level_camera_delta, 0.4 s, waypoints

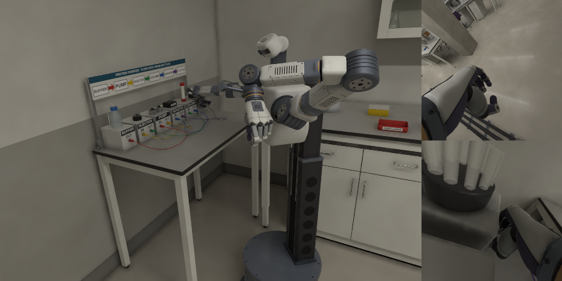R -93 585 2206, -9 95 29, 60 -18 78, 0, tips 12 38 104, 18 59 108, 7 45 62, -10 43 56, -22 42 51. L 109 353 847, -9 100 -1, -15 -1 99, 13, tips 17 -27 107, 18 -67 108, 7 -44 74, -10 -40 66, -21 -39 60. Base. Camera 1546, -2 37 93, 100 6 0

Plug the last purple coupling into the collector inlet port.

R500503501498482497500t500498500i500502500m500500500r500500500l500500500 L496500502500500500501t500500500i500500500m500500500r500500500l500500500 B500500501
